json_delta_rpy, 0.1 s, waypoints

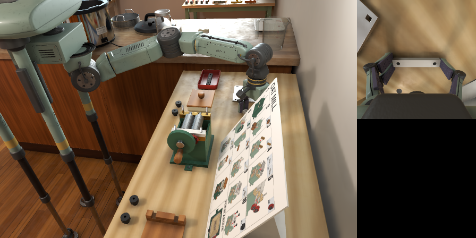R 880 -53 10, 0 0 -100, 61 -79 0, 103. Base. Camera 750 -908 645, -15 79 -60, 99 12 -9

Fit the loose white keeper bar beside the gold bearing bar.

{"arm": {"position": {"x": 0.0, "y": 0.0, "z": 20.0}, "rotation": {"roll": 0.1, "pitch": 0.3, "yaw": -0.4}, "grip": 0.76}, "base": {"forward": 0.1, "left": 0.0, "turn_left": 0.0}}
